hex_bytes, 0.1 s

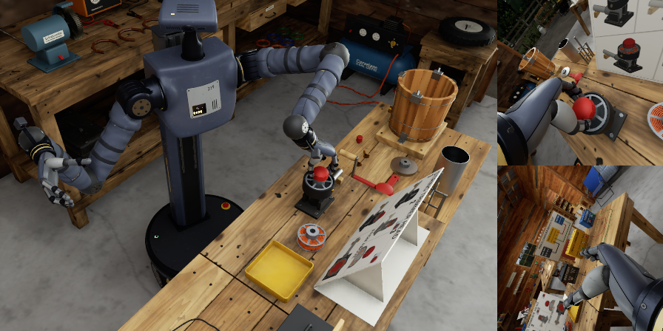R -419 802 811, 97 -3 -25, -23 25 -94, 96, tips 15 -12 123, 21 106 124, 4 106 125, -13 107 122, -28 104 102. L 260 969 1038, 0 100 -1, -94 0 -34, 45, tips 14 -16 124, 24 -76 125, 6 -76 125, -10 -41 57, -22 -41 52. Base. Camera 1971, 2 67 74, 100 -3 0

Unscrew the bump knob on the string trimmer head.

8008008008008008000008008008008008008008008008008008008008008008008098017FD80A7FE587B06800800800800800800800800800800800800800800800800800800
